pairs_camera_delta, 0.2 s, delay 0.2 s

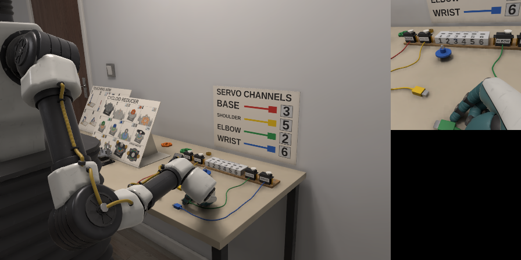R -20 227 969, -47 61 64, 67 -23 71, 6, tips 16 31 124, 16 62 126, 6 43 74, -10 40 66, -22 39 60. Base. Camera 492, -4 -96 -27

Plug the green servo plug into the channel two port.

position x=-1 y=+1 z=+0 rotation rx=-0.2 ry=+0.0 rz=+0.0 grip=-6 thumb thumb_x=-1 thumb_y=+8 thumb_z=-2 index index_x=+1 index_y=-9 index_z=-2 middle middle_x=+0 middle_y=+0 middle_z=-1 ring ring_x=+0 ring_y=+0 ring_z=-1 little little_x=+1 little_y=+0 little_z=-1 | base forward=+0 left=+0 turn_left=+0.0
